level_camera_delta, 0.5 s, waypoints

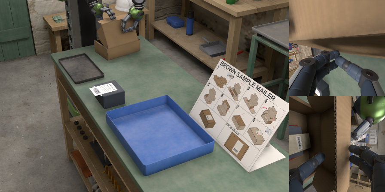R -199 840 2127, 70 38 -61, 29 -92 -25, 46, tips 0 -32 146, 12 31 147, -12 31 147. L -115 871 2078, -59 75 -29, 72 65 23, 0, tips 0 5 143, 12 -3 146, -12 -3 146. Base. Camera 1878, 0 54 84, 100 0 0

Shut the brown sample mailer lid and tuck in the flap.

R507504487502519503499t500501500i500501500m500500500 L504488510495495504500t500501501i500501500 B500500500
